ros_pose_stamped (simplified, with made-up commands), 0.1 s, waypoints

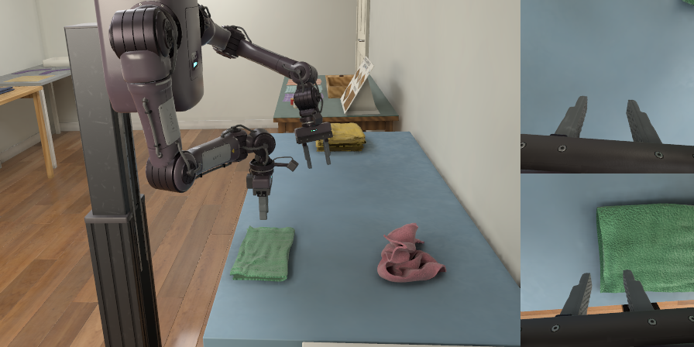R 275 117 846, 0 0 -100, -2 -100 0, 40. L 440 332 921, 17 -18 -97, -98 -17 -14, 50. Base. Camera 378 -1250 1446, -8 94 -33, 100 7 -4
right_pose: {position: {x: 0.2748, y: 0.1172, z: 0.8458}, orientation: {x: -1.000, y: 0.010, z: 0.000, w: 0.001}}
right_gripper: {position: 0.0398}
left_pose: {position: {x: 0.4397, y: 0.3320, z: 0.9208}, orientation: {x: 0.753, y: -0.646, z: 0.124, w: 0.012}}
left_gripper: {position: 0.0499}
base: {forward: 0.0000, left: 0.0000, turn_left: 0.000}

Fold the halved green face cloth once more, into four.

right_pose: {position: {x: 0.2749, y: 0.1152, z: 0.8358}, orientation: {x: -1.000, y: 0.010, z: -0.008, w: -0.008}}
left_pose: {position: {x: 0.4394, y: 0.3328, z: 0.9212}, orientation: {x: 0.754, y: -0.646, z: 0.124, w: 0.012}}
